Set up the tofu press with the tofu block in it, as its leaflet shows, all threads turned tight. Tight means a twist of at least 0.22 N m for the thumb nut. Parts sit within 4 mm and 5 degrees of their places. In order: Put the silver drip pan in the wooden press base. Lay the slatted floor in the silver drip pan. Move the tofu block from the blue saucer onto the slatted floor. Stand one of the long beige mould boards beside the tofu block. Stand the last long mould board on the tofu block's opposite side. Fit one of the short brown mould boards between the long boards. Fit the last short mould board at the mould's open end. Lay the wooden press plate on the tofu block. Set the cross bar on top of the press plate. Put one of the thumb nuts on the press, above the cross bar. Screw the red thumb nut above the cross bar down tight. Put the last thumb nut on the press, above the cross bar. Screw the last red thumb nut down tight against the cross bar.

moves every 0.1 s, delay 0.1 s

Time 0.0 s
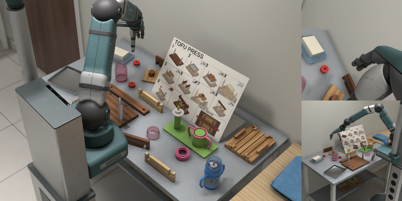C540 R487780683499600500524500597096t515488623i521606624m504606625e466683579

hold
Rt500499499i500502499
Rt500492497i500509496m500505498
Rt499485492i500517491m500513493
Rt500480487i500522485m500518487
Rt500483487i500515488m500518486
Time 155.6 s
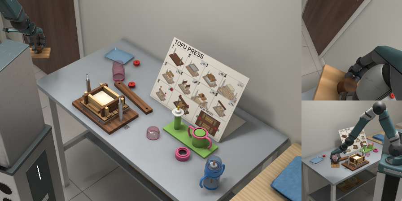C540 R379786677500600500533500594024t513526624i522565625m504565626e356661600

B499500429
B499500425
R501499500 B500500422
B500500420
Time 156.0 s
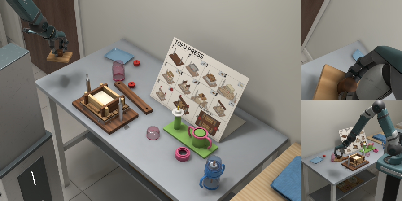C540 R406786669500600500553500585024t513526624i522565625m504565626e366661599

B499500420
R500500499t503516496 B499500421
B500500424
B500500428
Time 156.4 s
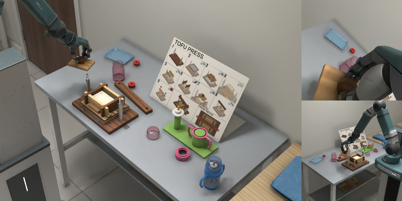C540 R434786652500600500574500568024t515526624i522565625m504565626e377661596

B500500434
B499500441
B499500449
B499500457
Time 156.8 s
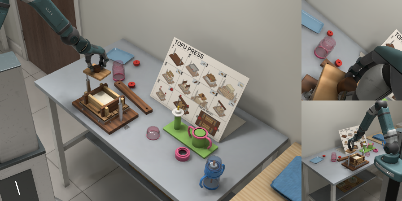C540 R448786639500600500583500556024t515526624i522565625m504565626e384661591

B500500467
R500500501 B500500477
B500500487
R499499501
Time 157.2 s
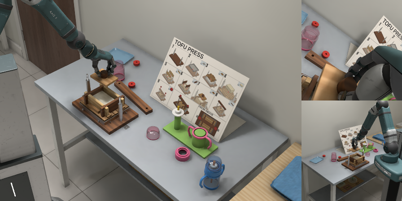C540 R454786632500600500587500549024t515526624i522565625m504565626e387661589

R499499500
hold
hold
R498511493501502500500
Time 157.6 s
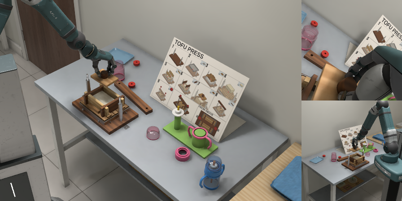C540 R454786632500600500587500549024t515526624i522565625m504565626e386661589

R497523486501504500500
R497529485501504500500
R498529488501503500500
R498525493
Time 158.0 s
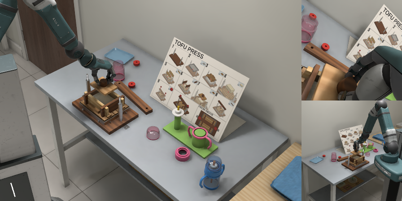C540 R452799626500600502590500544024t515526624i522565625m504565626e394666591

R499518498t502514497i499492498m500494498
R500509500t502512497i499493498
Rt502514497
Rt502516496i499491497
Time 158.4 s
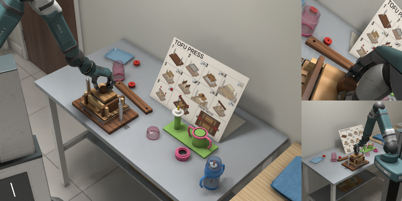C540 R452802626500600502590499544024t515525624i521565625m504565626e397669593

Rm501494498
R500500500t501516496
R501503500499499500500
R501507500499498499500
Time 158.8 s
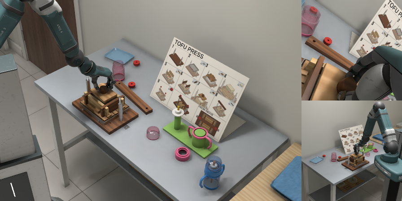C540 R453803626500600501589500545024t515526624i521565625m504565626e398669593

R500508500
R500506500
R500503500
hold
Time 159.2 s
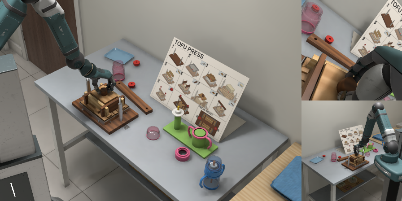C540 R453805626501600501589499546024t515526624i521565625m504565626e400671594

hold
hold
R499499497
R499498495500501500500
R500499496
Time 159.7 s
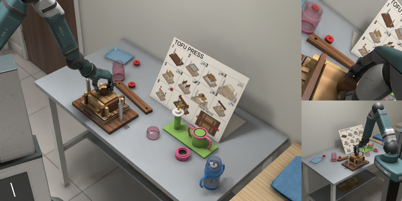C540 R452805625501600501589499545024t515526624i521565625m504565626e399671593

hold
R500502499
R500502499
R501502498
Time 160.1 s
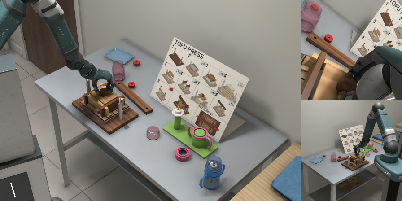C540 R452805625501600501589499545024t515526624i521565625m504565626e400671594

hold
hold
R501505500
R501509502
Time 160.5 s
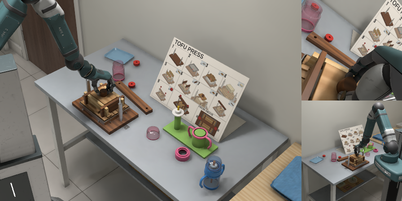C540 R452806625501600501589499545024t515526624i521565625m504565626e400671594

R501508502
hold
hold
Rt500512497i500493498m500495498
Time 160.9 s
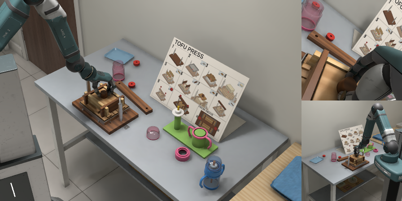C540 R452808625501600501589499545024t515526624i521565625m504565626e402673595

R500500500499499500500t500504499i500498499m500498499
Rt500499500i500501500m500501500
R500500500500500500500t500497500i500503500m500503500
Rt500495500i500505500m500505500
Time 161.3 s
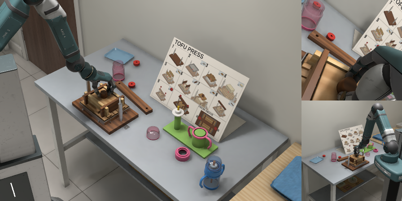C540 R452808625501600500589499546028t515524624i522567625m504566626e402673595

Rt500492500i500509500m500511499
Rt500495500m500508500
Rt500498500i500504500
R500499500
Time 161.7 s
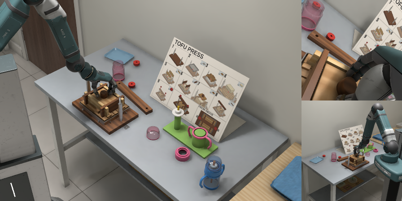C540 R453808625501600500589499546043t515518624i522575625m504575625e402673595

R500490500
R500479500t500497500i500503501m500503500
R507475506500499500500t500494500i500506501m500506500
R517478513499497499500t500495500
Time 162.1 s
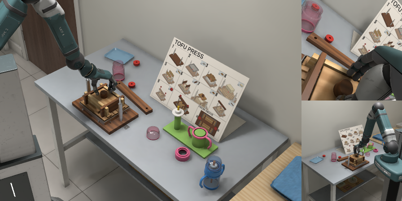C540 R453803625501600500589499546046t515517624i522577626m504577626e397669593

R528486521498495499500
R535494526497495499500
R535507527497495499500
R533519526498495499500
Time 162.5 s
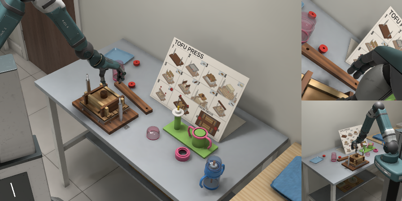C540 R465798635502600497586500552054t515513624i522581626m504582626e401673596

R529528524498495498500
R527532523499496498500
R524534520499496499500
R520534518499497499500
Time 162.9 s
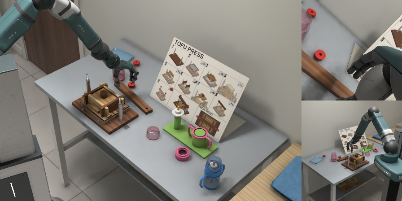C540 R478810645504600494582500557054t515513624i522581626m504582626e411687604

R513530511500498499500
R505524504500499499500
R500514501
hold
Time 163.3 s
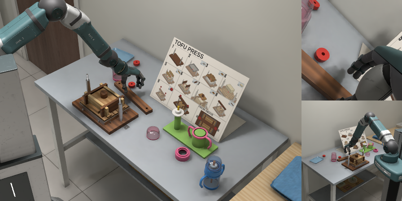C540 R482822649504600493580501560054t515513624i522581626m504582626e416697607

hold
hold
R500506499
R500512499
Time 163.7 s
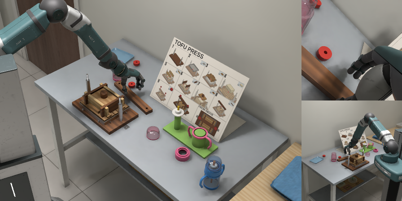C540 R482823649505600493580500560054t515513624i522581626m504582626e416698607

R500516500
R500517500t500507500i500495500m500495500
R500515500
R500512500i500494500m500494500
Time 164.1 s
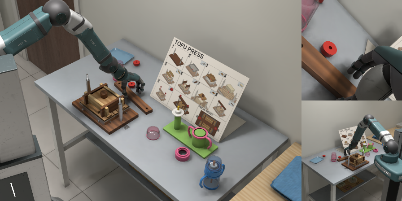C540 R482829649504600493580501560048t515516624i522579626m504579626e418703608

R500507500t500504500i500493500m500494500
Rt500504500i500493500m500494500
Ri500492500m500494500
Rt500504500i500492499m500494500
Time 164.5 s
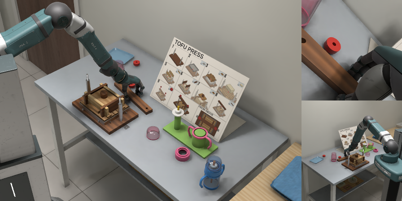C540 R482832649505600493580500560035t515521624i522571626m504572626e419704609

Rt500499500i500498499m500494500
Rt500504499i499495499m500499499
Rt501514497i499491498m500498498
Rt502522495i499486497m500496498
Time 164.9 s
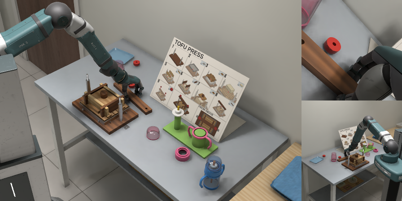C540 R482832649505600493580500560033t515521624i521568626m504569625e419704609

R500498500t502523494i499485496m500494498
R499488500i499484495m500493498
R496475500
R487465502500498500500
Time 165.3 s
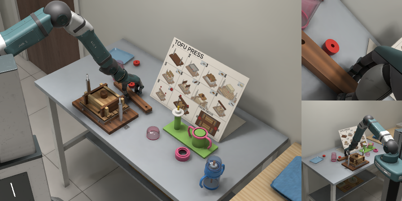C540 R482827649505600493580500560031t515522624i521567626m504568625e417700608

R479461504500497500500
R474459505500497500500
R472458505500496500500
R471459504500496500500
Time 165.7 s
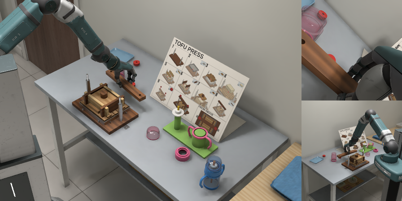C540 R471809651506600494577500564031t515522624i521567626m504568625e407684605

R470460505500496501500
R469460506500496501500
R467463506500495500500
R461475507499494500500
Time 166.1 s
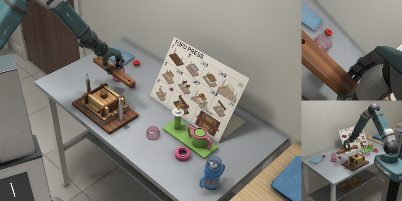C540 R458793652506600494573499568031t515522624i521567626m504568625e394670601

R454488508499493501500
R452497509500492501500
R453500509500492500500
R462501507500493500500
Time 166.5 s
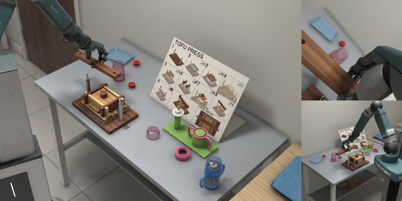C540 R438790655507600495565500576031t515522624i521567626m504568625e384664600

R473501505500495501500
R485501504500497501500
hold
hold
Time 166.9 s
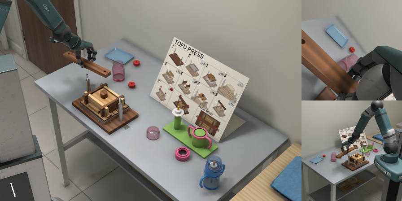C540 R431790657507600495561500579031t515522624i521567626m504568625e381663600

hold
B499500498
B490500489
B476501473
R502499497 B462501458
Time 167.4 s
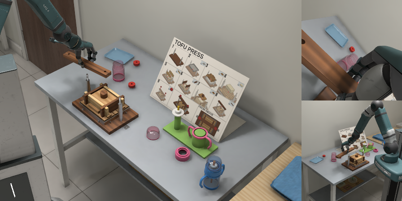C540 R434790653507600494562500578031t515522624i521567626m504568625e384663595

B456502453
B460502457
R499500501500500500500 B473501470
R499500502
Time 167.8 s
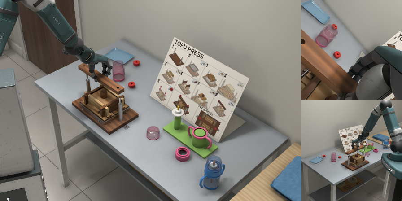C540 R453790625506600494572500569031t515522624i521567626m504568625e395663576

R499500503
R499500502
hold
hold
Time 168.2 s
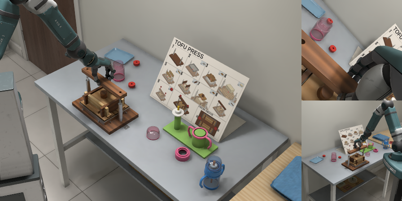C540 R453790624506600494573500569031t515522624i521567626m504568625e395663576

hold
Rt501522494
hold
hold
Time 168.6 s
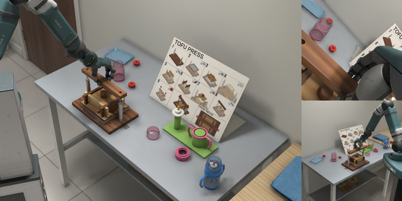C540 R453790624506600494573500569031t515522624i521567626m504568625e395663576

R498501505500500501500
R495503509501500502500
hold
hold
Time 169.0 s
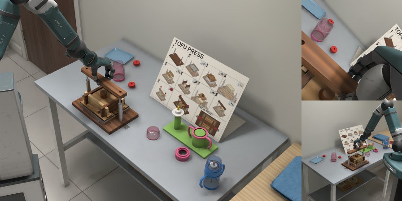C540 R452791626504600495573501569031t514522624i521567626m504568625e395663577

hold
R499506501501501501500
R499511502
R500511501
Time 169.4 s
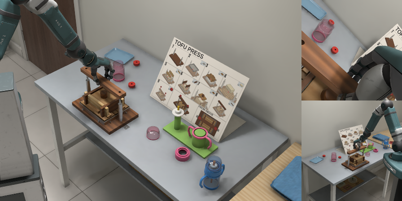C540 R452793626503600495573501568031t514522624i521567626m504568625e397664579

R500508500
R500505500
hold
hold
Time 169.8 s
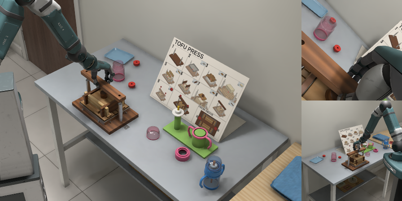C540 R452796627503600495573501568031t514522624i521567626m504568625e398666580

hold
R500507499
R500513500
R500513500
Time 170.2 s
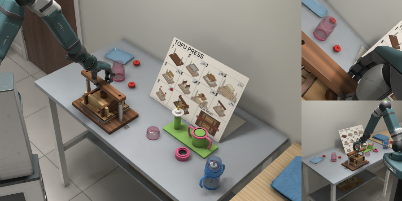C540 R452798626503600495573501568031t514522624i521567626m504568625e400668581

R500510500
R500508499
R500507500
hold
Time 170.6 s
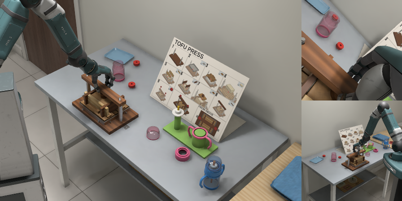C540 R452802626503600495573501568031t514522624i521567626m504568625e402670583

hold
hold
R500500500t502517496i500488497m500496499
Rt501506499i500496499m500498500
Rt500499500i500501500m500501500
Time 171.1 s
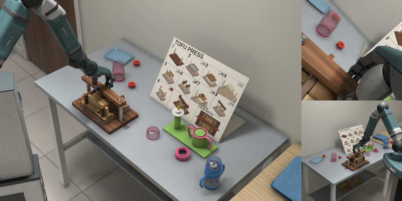C540 R452803627503600495573501568032t514521624i521568626m503569625e403670584

Rt500497500i500503500m500503500
Rt500496500i500505500m500505500
Rt501492500i500512500m500509500
Rt501495500i500509500
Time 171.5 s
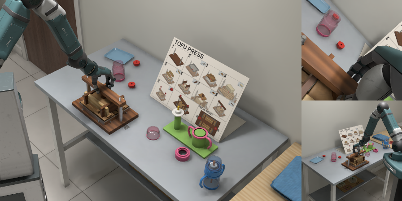C540 R452803627503600495573501568042t514517624i521574626m503574625e402670584

Rt501498500
Ri500500499m501501500
Rt500501500
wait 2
R500486502
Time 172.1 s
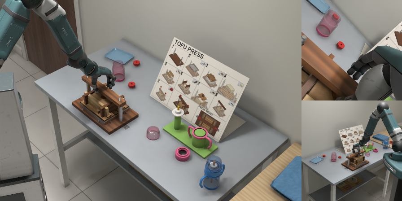C540 R452803627503600495573501568048t515515624i521578625m504578625e402670584

R501475508500499500500t500498500i500502500m500502500
R504479524501497500500
R508490541501496501500
R510500551501495501500
